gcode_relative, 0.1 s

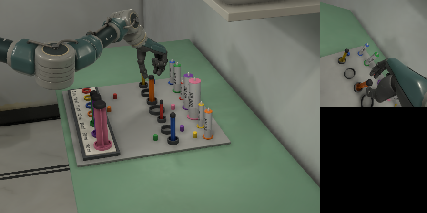R 615 56 117, 0 0 -100, 80 60 0, 31, tips 15 24 124, 24 70 126, 7 70 125, -10 40 66, -22 38 60. Camera 590 -1510 805, 3 89 -46, 100 -4 -2

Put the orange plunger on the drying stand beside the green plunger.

G91 G1 X0.2 Y0.5 Z-3.7 A0.0 B0.0 C0.0 S30.6
